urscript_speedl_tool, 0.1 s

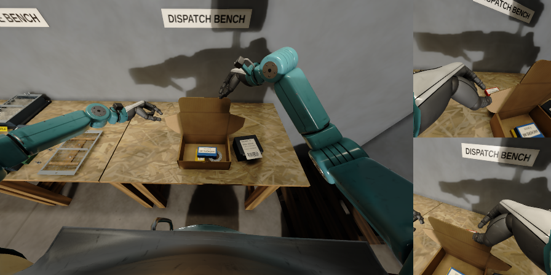R 59 308 467, -57 82 1, 2 0 100, 7, tips 15 31 124, 16 62 125, 6 44 74. L -216 427 469, 82 58 3, 4 0 -100, 11, tips 15 -29 124, 16 -66 125, 6 -44 74. Base. Head 2 51. Camera 643, 0 78 63, 100 0 0

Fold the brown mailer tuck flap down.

speedl(in_tool([-0.001, -0.006, 0.089, 0.00, 0.00, 0.00]), a=5) # right
rq_move(247) # right
set_thumb([0.001, 0.016, -0.010]) # right
set_index([0.000, -0.016, -0.009]) # right
set_middle([0.000, -0.007, -0.010]) # right
speedl(in_tool([0.000, 0.000, 0.000, 0.00, 0.09, 0.00]), a=5) # left
rq_move(226) # left
set_thumb([0.000, 0.000, 0.000]) # left
set_index([0.000, 0.000, 0.000]) # left
set_middle([0.000, 0.000, 0.000]) # left
set_base([0.000, 0.000, 0.00])
set_head([0.00, 0.00])
